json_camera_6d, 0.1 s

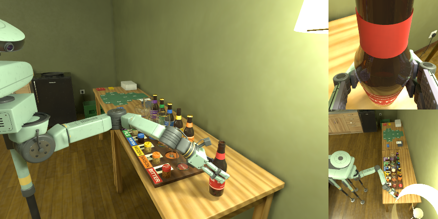R 222 246 748, 81 57 15, -5 32 -95, 57. Base. Camera 602, 2 -95 -33
{"arm": {"position": [0.222, 0.246, 0.748], "rotation": [0.585, -0.757, -0.290, -0.052, 0.322, -0.945], "gripper": 0.057}, "base": [0.000, 0.000, 0.000]}

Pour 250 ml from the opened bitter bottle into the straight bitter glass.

{"arm": {"position": [0.185, 0.236, 0.758], "rotation": [0.590, -0.766, -0.255, 0.012, 0.324, -0.946], "gripper": 0.048}, "base": [0.000, 0.000, 0.000]}
